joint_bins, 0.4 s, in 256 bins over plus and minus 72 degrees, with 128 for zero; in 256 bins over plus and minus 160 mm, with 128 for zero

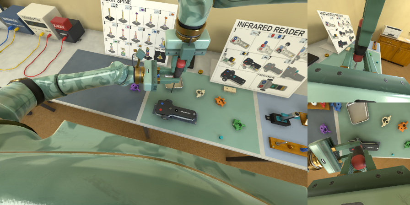R joints 115 10 -106 97 -99 91 -140, 424 5 1052, -1 0 -100, 26 -97 0, 29. L joints 43 46 -65 115 131 -16 107, 424 8 1005, 27 -96 -7, -96 -27 -2, 27. Torso joints 347. Base. Camera 123 16 1362, 43 11 -90, 25 -97 0

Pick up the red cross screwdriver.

128 128 128 128 128 128 128 0 128 128 127 128 128 128 128 114 128 128 128 128
